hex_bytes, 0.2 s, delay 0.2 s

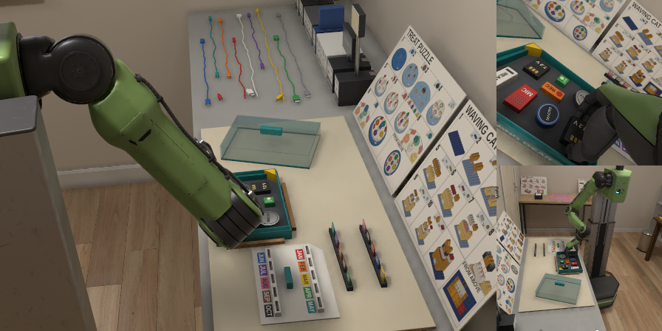R -72 932 1169, -5 100 -1, 99 5 13, 42, tips 15 17 124, 24 74 125, 6 74 125, -10 43 56. Base. Camera 1789, -3 55 83, 100 5 0

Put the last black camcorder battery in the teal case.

8047FF8018008008008028007BF8047FF831804800831802800800800800800800
